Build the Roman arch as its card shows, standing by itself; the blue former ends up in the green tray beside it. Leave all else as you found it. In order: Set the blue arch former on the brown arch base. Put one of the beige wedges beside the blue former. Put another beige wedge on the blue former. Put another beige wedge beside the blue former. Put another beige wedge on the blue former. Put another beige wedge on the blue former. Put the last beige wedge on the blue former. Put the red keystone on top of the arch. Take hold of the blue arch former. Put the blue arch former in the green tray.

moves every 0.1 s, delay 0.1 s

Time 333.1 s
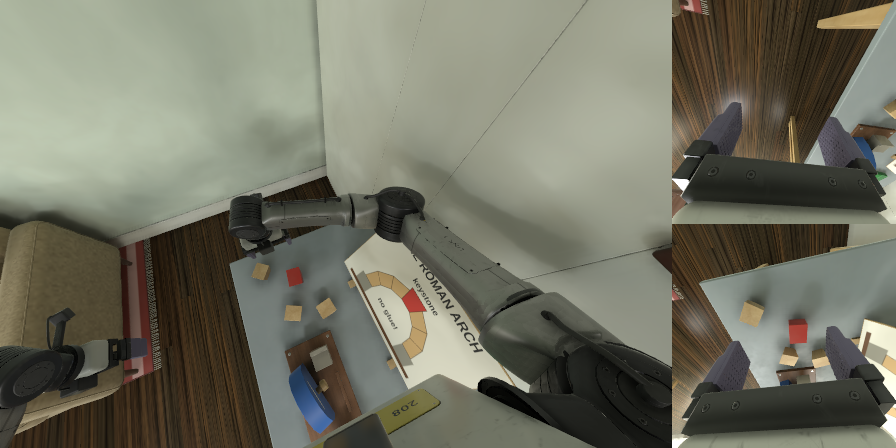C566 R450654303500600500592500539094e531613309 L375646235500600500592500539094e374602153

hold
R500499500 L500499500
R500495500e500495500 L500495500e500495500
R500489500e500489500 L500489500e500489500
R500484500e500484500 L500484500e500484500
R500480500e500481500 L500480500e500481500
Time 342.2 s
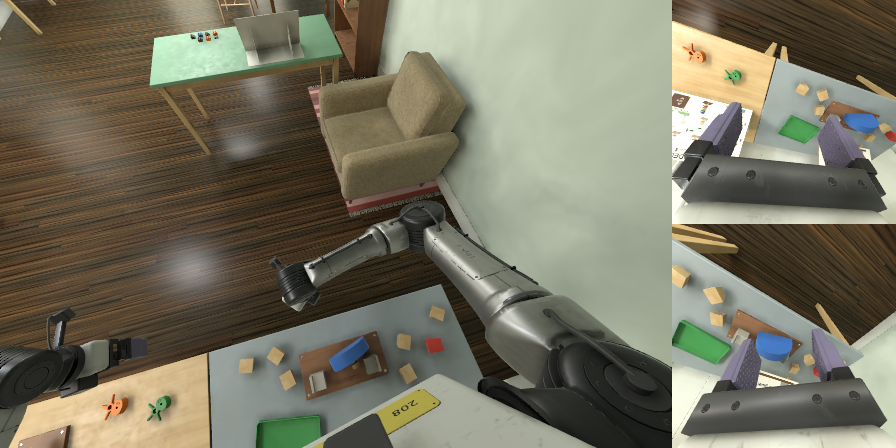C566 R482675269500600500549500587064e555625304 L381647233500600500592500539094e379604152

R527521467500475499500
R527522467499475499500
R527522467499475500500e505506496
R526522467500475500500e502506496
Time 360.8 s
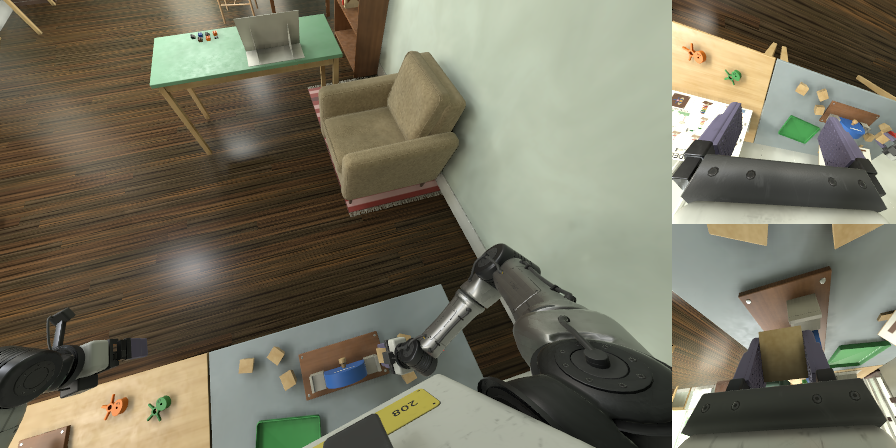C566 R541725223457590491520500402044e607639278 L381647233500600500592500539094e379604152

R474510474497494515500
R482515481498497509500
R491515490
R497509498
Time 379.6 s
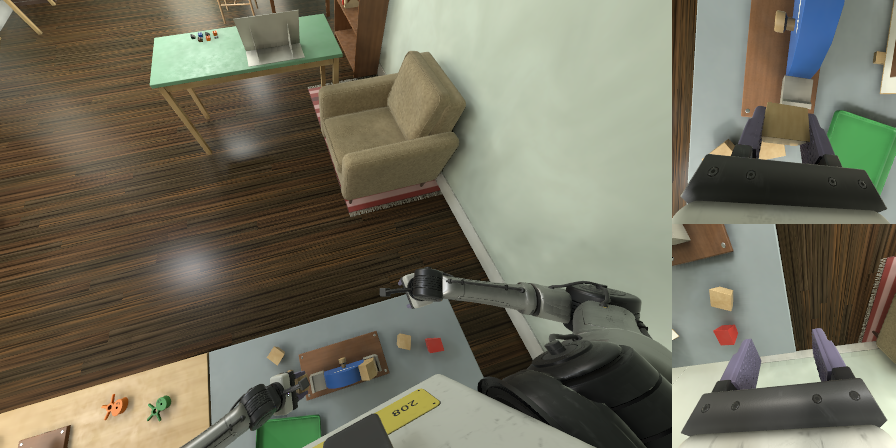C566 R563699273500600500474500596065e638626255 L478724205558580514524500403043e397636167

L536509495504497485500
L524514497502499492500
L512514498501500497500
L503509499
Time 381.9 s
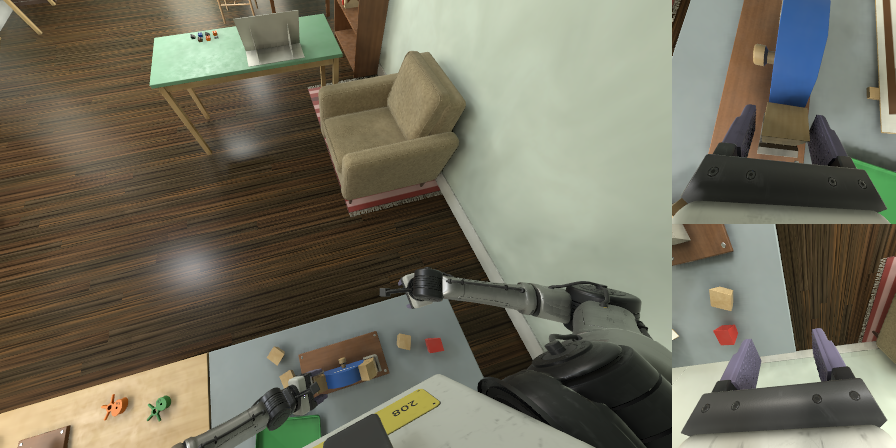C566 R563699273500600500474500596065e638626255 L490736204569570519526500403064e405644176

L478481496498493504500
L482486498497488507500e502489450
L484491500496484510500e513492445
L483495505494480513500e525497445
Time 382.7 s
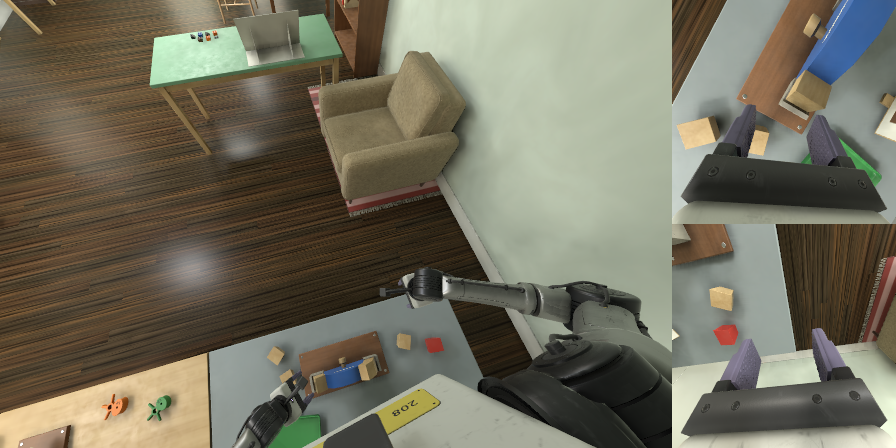C566 R563699273500600500474500596065e638626255 L474727205535589530566499424064e416638139

L487501504488477511500
L487501504487477510500
L487501505486476508500
L489501505486476507500
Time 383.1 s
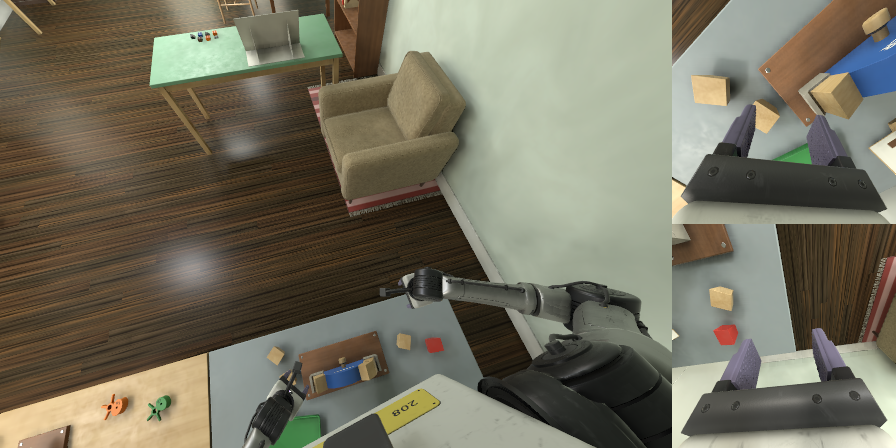C566 R563699273500600500474500596065e638626255 L467727206512597520587500452064e429642135

L490501504485477506500
L490501504484478504500
L490501504484477503500
L490501504484477502500
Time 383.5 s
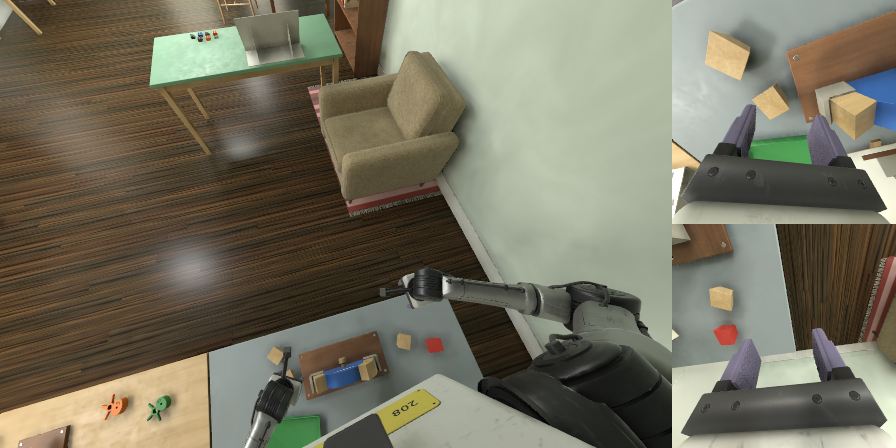C566 R563699273500600500474500596065e638626255 L462728208501600500599499484064e438647139

L491501503484477500500
L491501503484478499500
L491501504485478498500e508511519
L492501504485478497500e503510520
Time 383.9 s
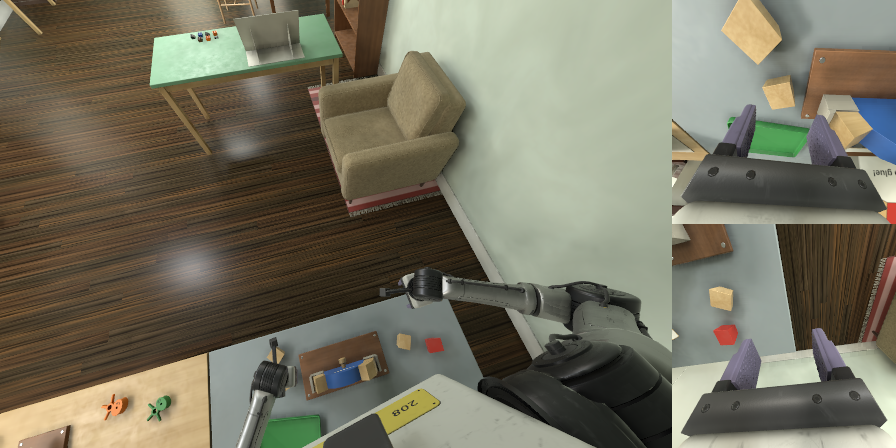C566 R563699273500600500474500596065e638626255 L458728209505597477598500518064e443652146

L492503503486479496500
L494506501489483495500
L497509499493489496500
L500511497496495499500
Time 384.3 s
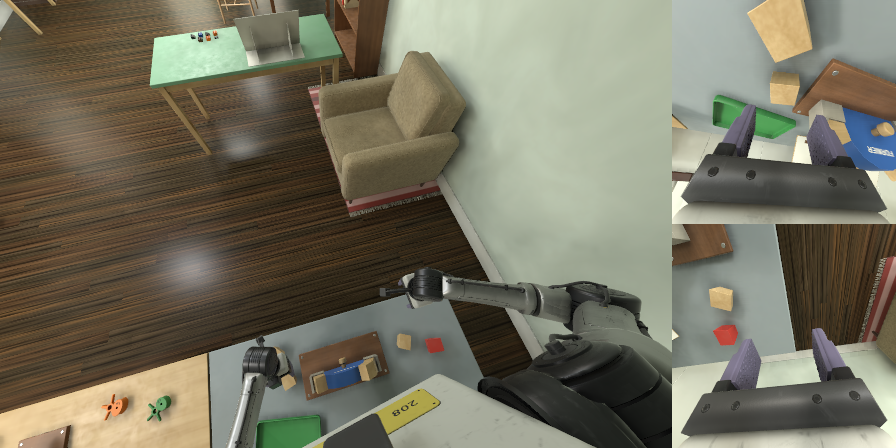C566 R563699274500600500474500596065e638626255 L456729210518591464590500544064e445655152

L501509497499498500500
L502505498
hold
hold
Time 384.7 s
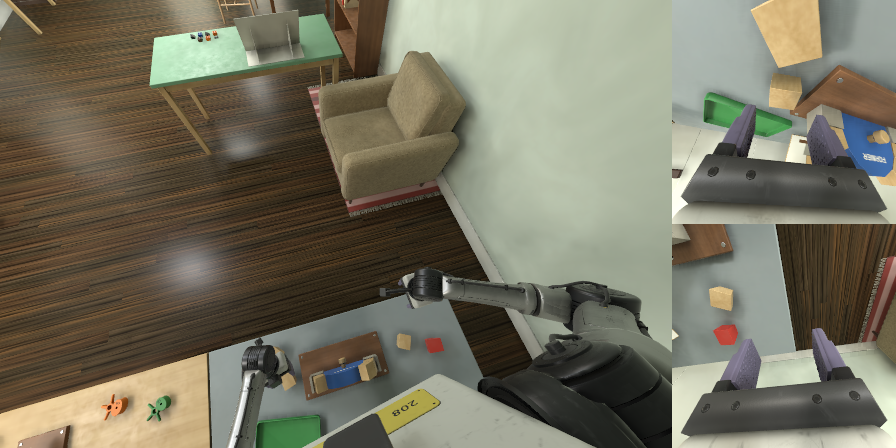C566 R563699273500600500474500596065e638626255 L456733209521590462588500548064e446656153

hold
L501510496500499500500
L504520492
L506527489500499500500
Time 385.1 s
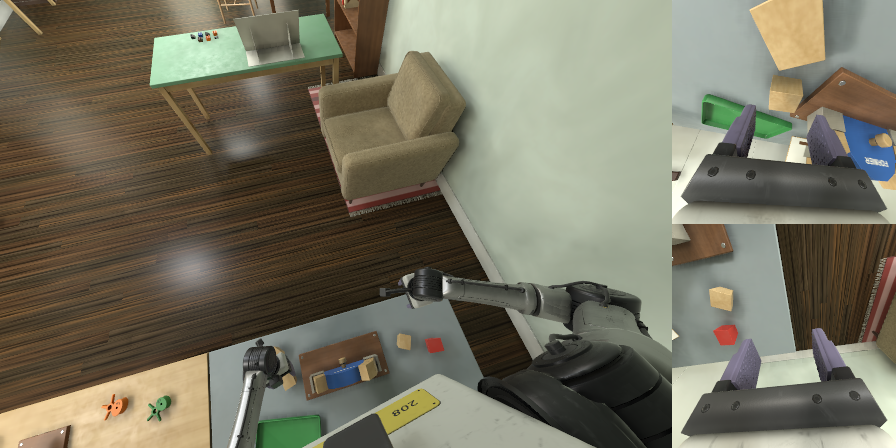C566 R563699273500600500474500596065e638626255 L456736208521590462587500549064e446656153

L506528489500499500460
L505522491500499500460
L503513494500500500460
L501506496
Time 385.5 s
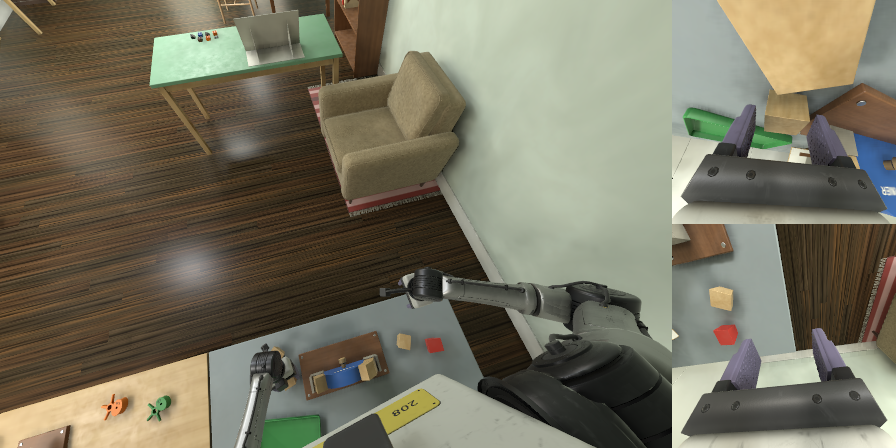C566 R563699273500600500474500596065e638626255 L459747203522590462587500550064e449657155

L500502499
L500500500500500500460
L501500500500500500460
L500500500500500500490
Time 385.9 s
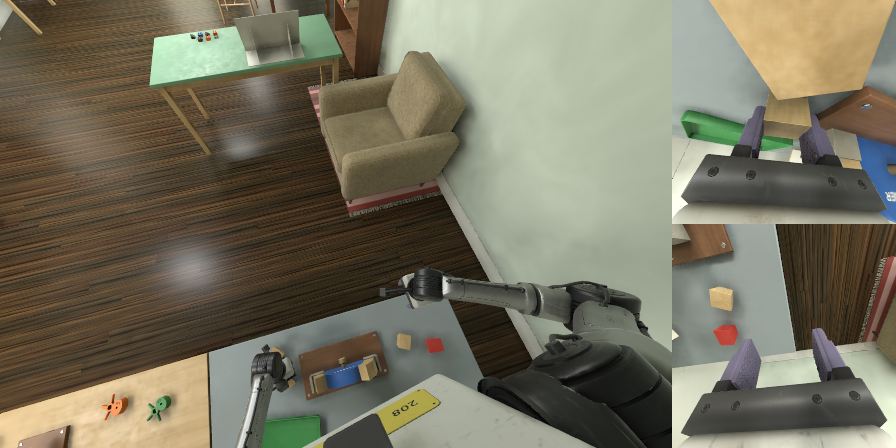C566 R563699273500600500474500596065e638626255 L459747203522590462587500550043e449657155

L500500500500500500490
L500500500500500500490
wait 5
L501487500
L502474500501501500500
L503467499504508502500
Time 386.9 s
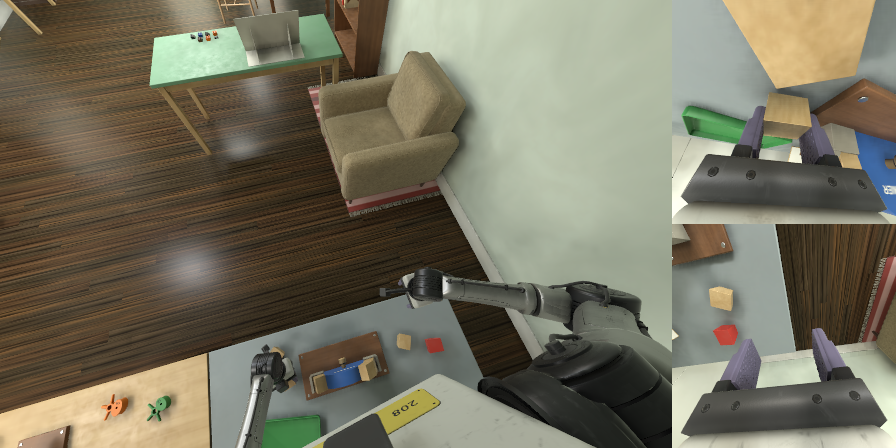C566 R563699273500600500474500596065e638626255 L459742203521590462587500549043e449656152

L503466500507516503500
L505472501509522504500
L506480501511524504500
L508484502512525502500
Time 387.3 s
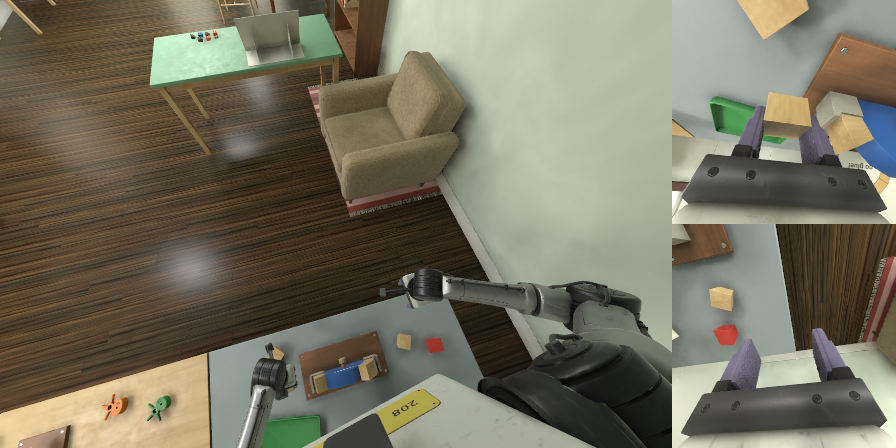C566 R563699273500600500474500596065e638626255 L461731203508595469596500526043e445653146

L509486501512525501500
L510487502512525500500
L513487502512525499500
L514488502512525498500
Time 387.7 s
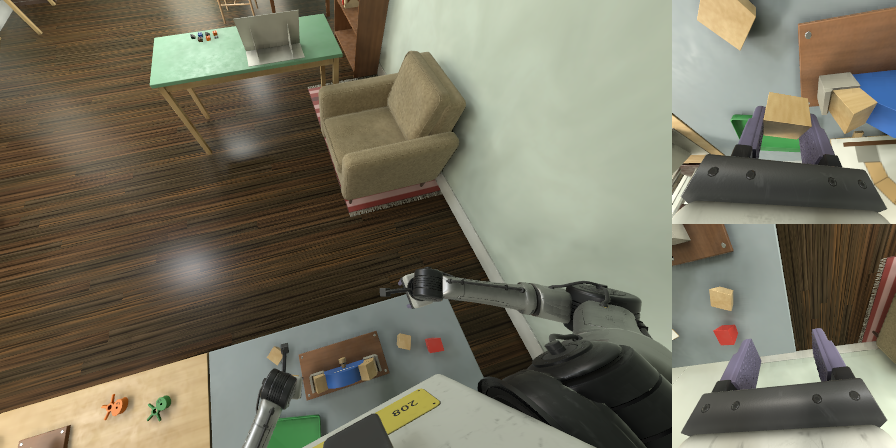C566 R563699273500600500474500596065e638626255 L466724204498599488599500484043e438648140

L515489501512525497500
L516490501512525495500
L516490501511525494500
L517490501510525493500
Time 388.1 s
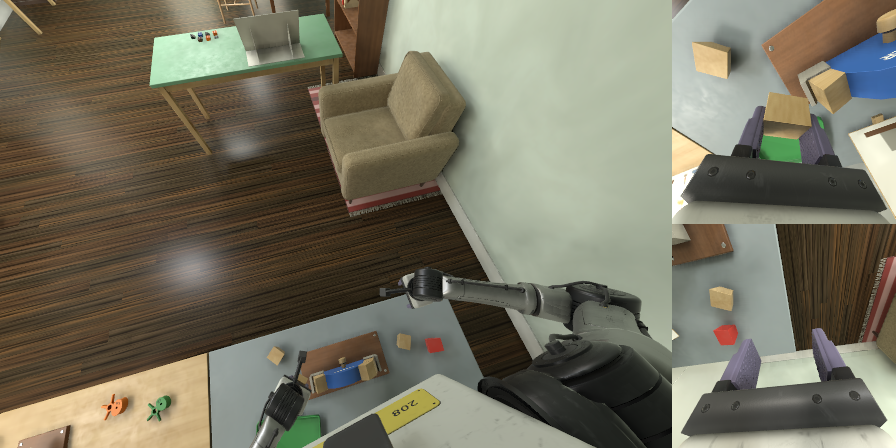C566 R563699273500600500474500596065e638626255 L473719205503600505586500449043e430644138

L518491501510524492500
L518492501509524491500
L519492500509525491500
L519492500508525490500
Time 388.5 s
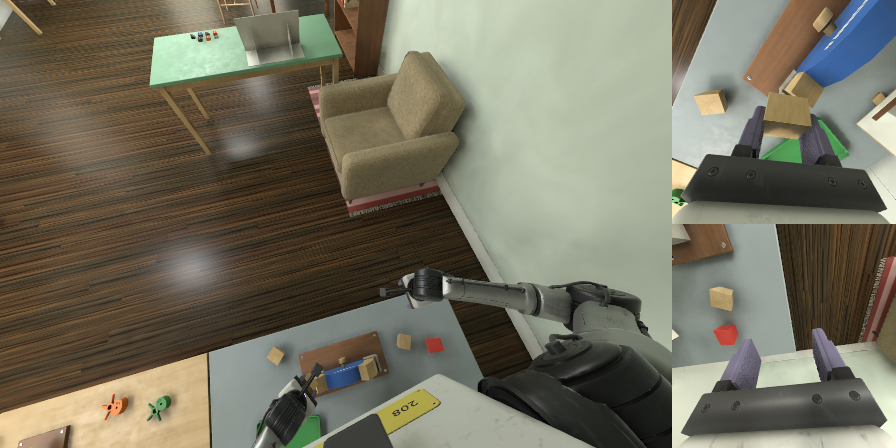C566 R563699273500600500474500596065e638626255 L481716205519597515561500421043e422642140

L520494499506525489500
L520501499505523489500
L520508499504520490500
L515513499502513494500
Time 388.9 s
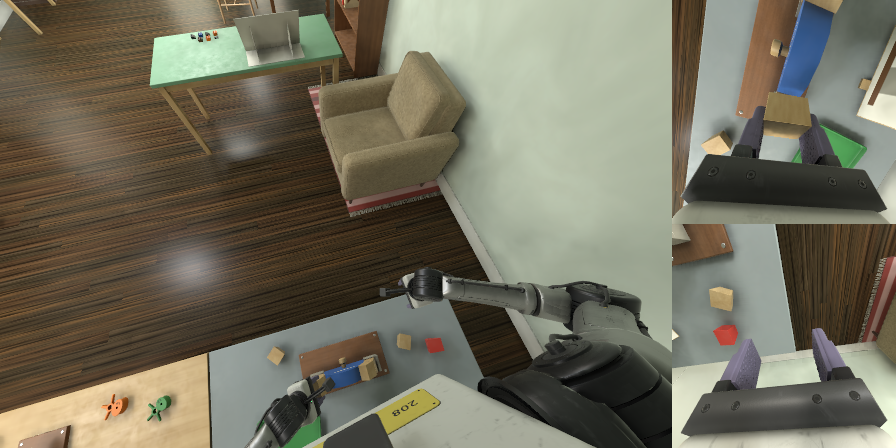C566 R563699273500600500474500596065e638626255 L489716204539591513531500405043e415642148

L508515499500506498500
L503510499500502499500
hold
hold
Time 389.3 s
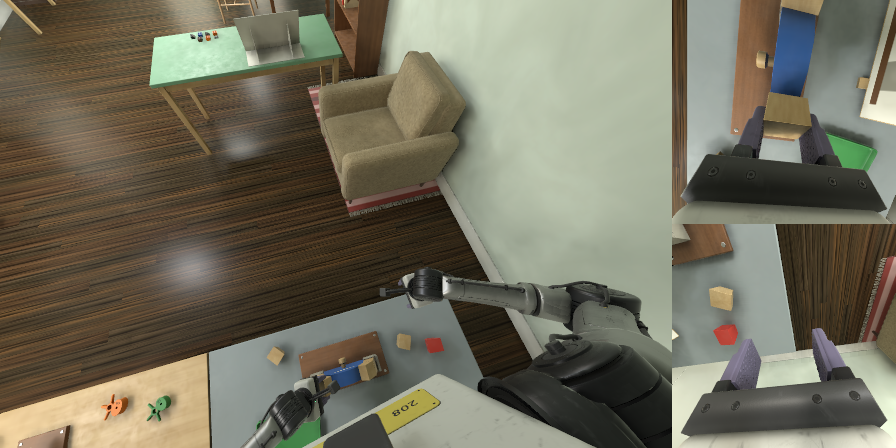C566 R563699273500600500474500596065e638626255 L491720204541590511525500403043e416644150

hold
L500504501
L500508500
L500511500
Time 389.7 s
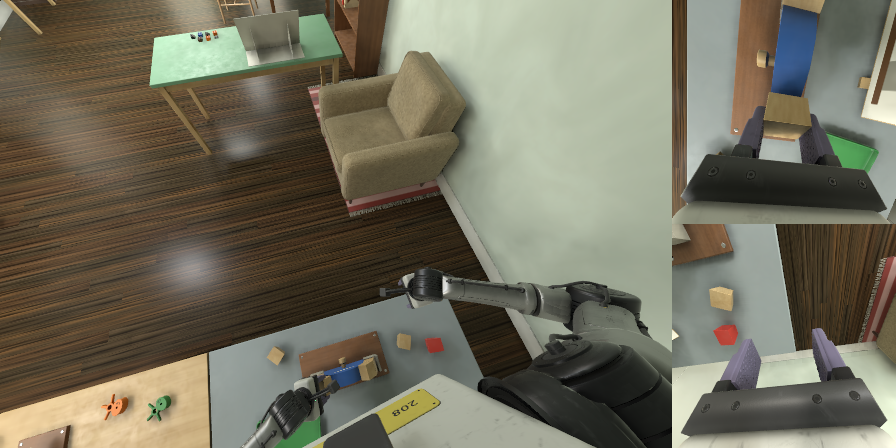C566 R563699273500600500474500596065e638626255 L491722204541590511526500403043e417644151

L500511500
L499508501
L500505500500500500521
hold
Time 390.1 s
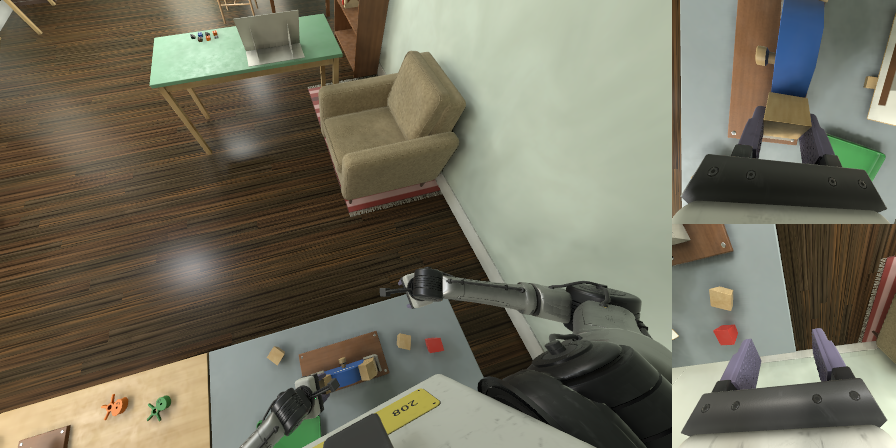C566 R563699273500600500474500596065e638626255 L491725204541590511526500403043e417645152

hold
hold
hold
hold
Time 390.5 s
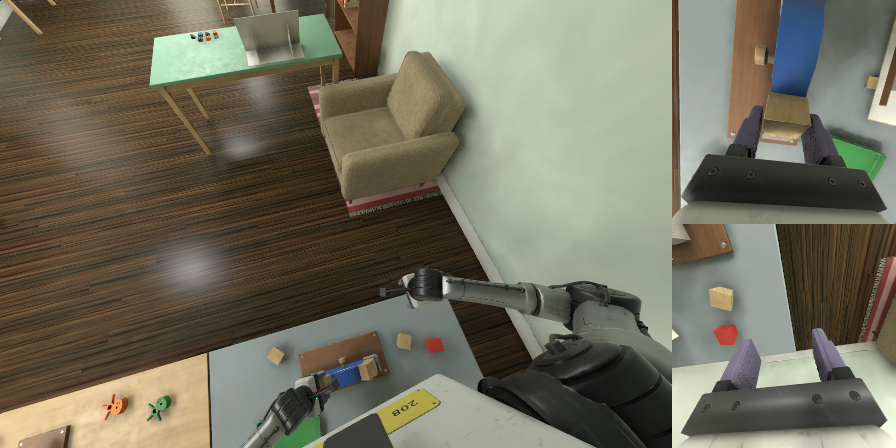C566 R563699273500600500474500596065e638626255 L491725204541590511526500403054e418645152

hold
hold
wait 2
L495488499
L487478498500501501500
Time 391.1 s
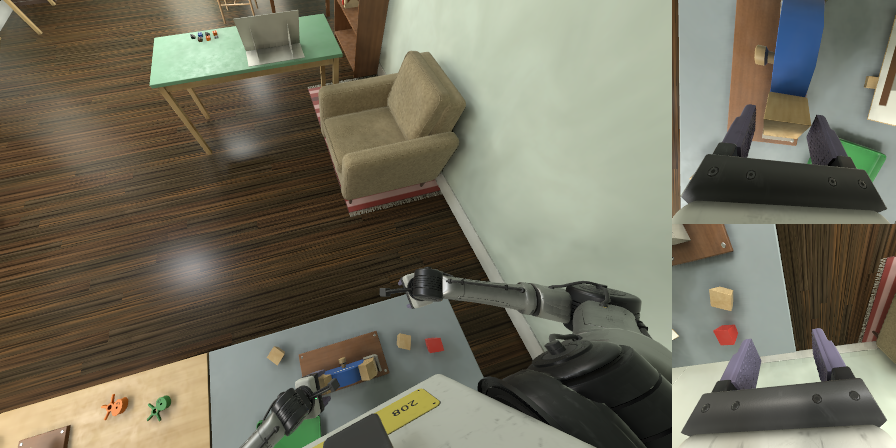C566 R563699274500600500474500596065e638626255 L491724204542590511526500403064e416645151

L474483503499507504500
L465494511498513507500
L461503517499518509500
L463509516499521511500
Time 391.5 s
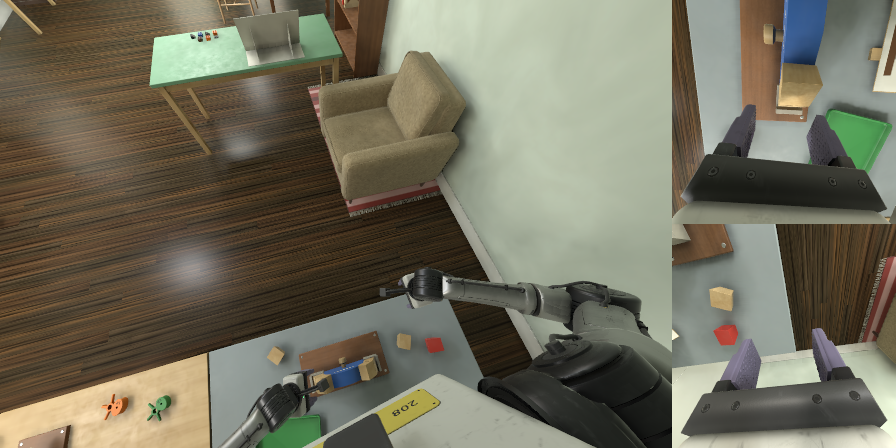C566 R563699274500600500474500596065e638626255 L477720208534594504509501400064e406640158

L464512515500522512500
L465513517501521512500
L465513517501521512500
L466513517502521512500
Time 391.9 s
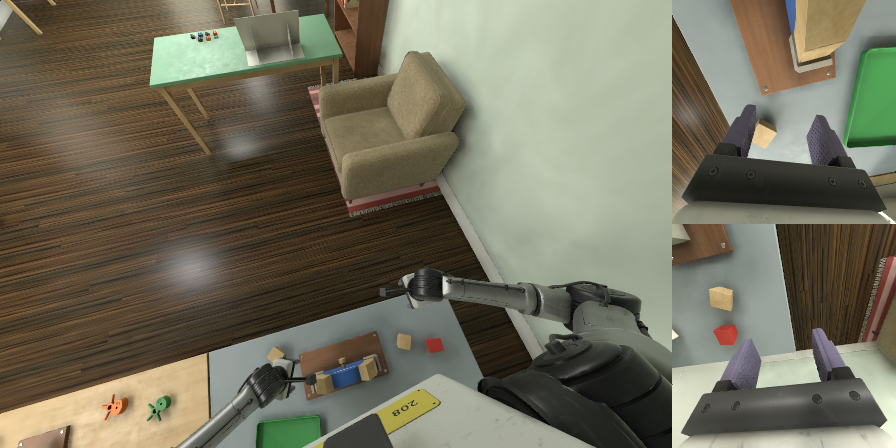C566 R563699273500600500474500596065e638626255 L462725215517599496477500403064e401640169

L466514517504521511500
L468514517504520510500
L474516513503515507500
L481518510502509504500
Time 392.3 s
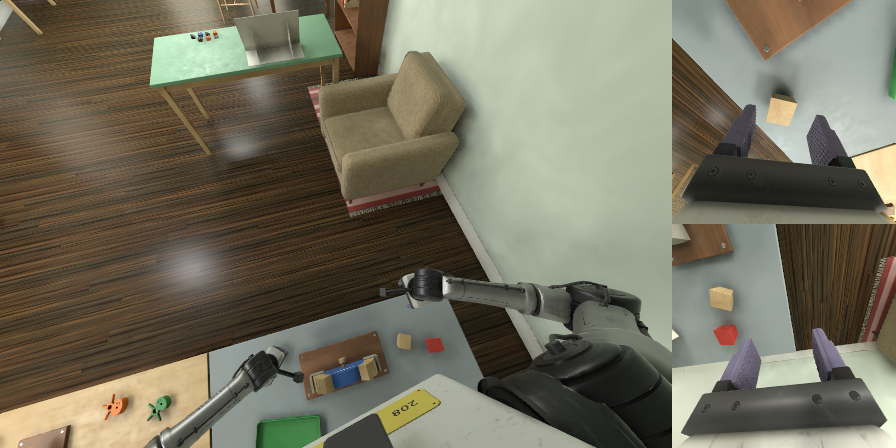C566 R563699273500600500474500596065e638626255 L450730221503600498452500412064e399639175

L490516505501504502500
L497511502501501501500
L500506500
hold
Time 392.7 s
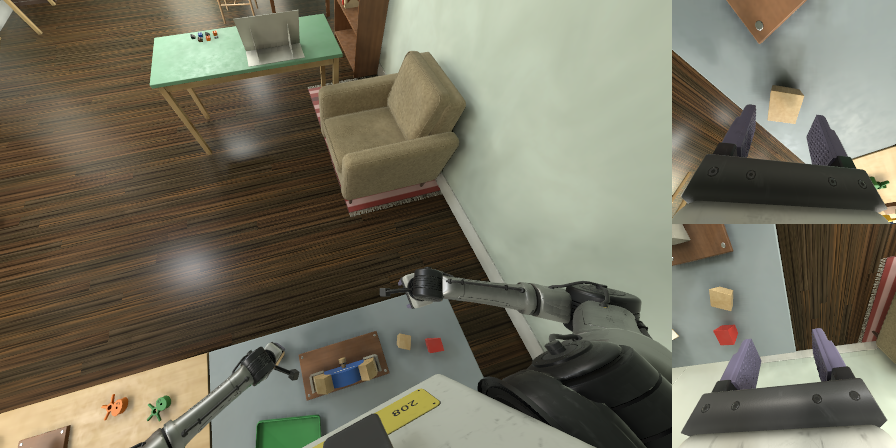C566 R563699273500600500474500596065e638626255 L446737223500600500447500415064e400640178

L500500500
hold
hold
L500511499
L500522499
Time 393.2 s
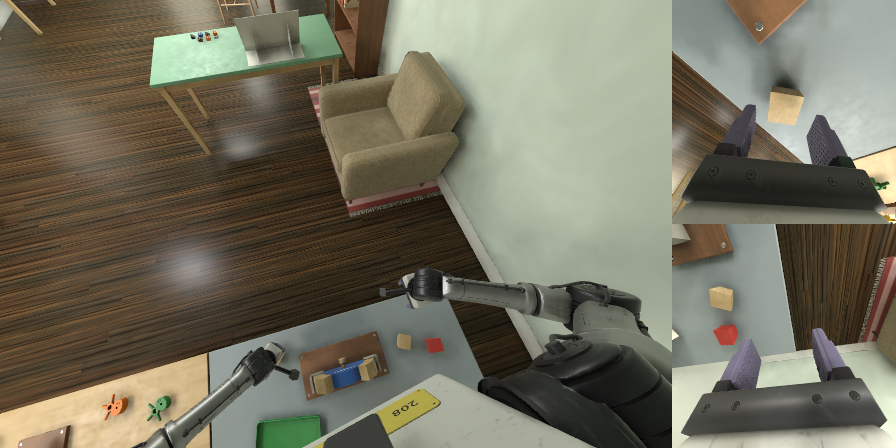C566 R563699273500600500474500596065e638626255 L446739223500600500447500415064e401641178

L501529499
L501530499500499500460
L500524499500499500460
L500515499500500500460
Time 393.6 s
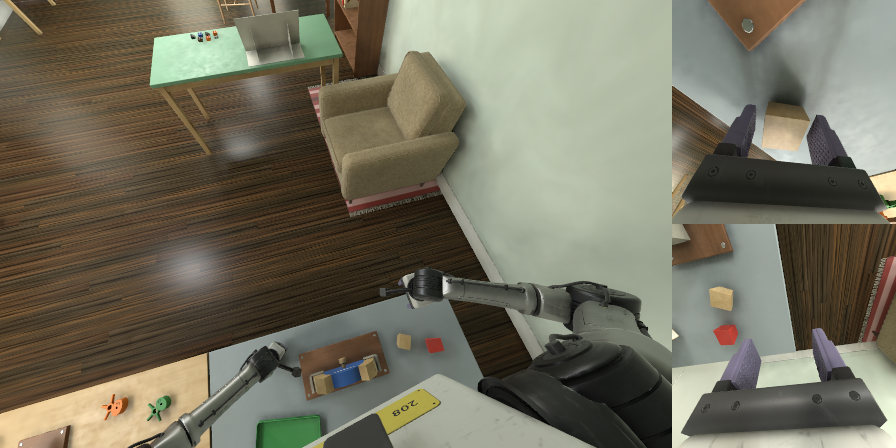C566 R563699273500600500474500596065e638626255 L446750223500600500448500414064e406645180

L500507500
L500502500
L500500500500500500460
L500500500500500500460
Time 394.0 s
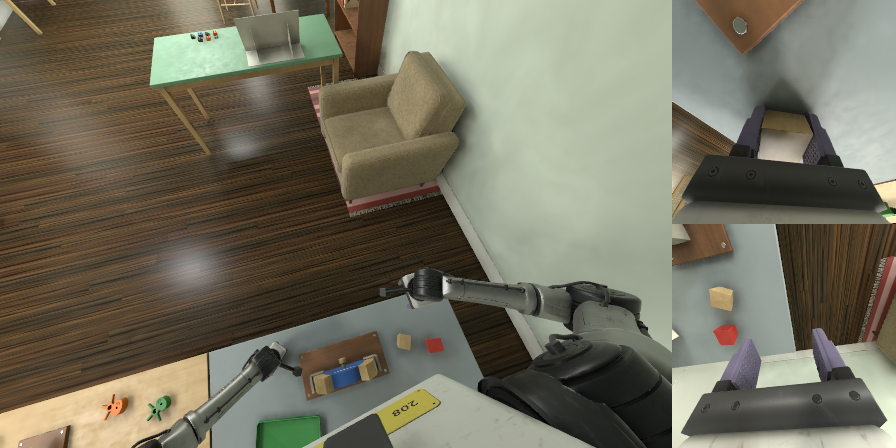C566 R563699273500600500474500596065e638626255 L446752223500600500448500415043e408647181

L500500500500500500490
L500500500500500500490
L500500500500500500490
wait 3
L500488500
L500474500
L501460499499497499500
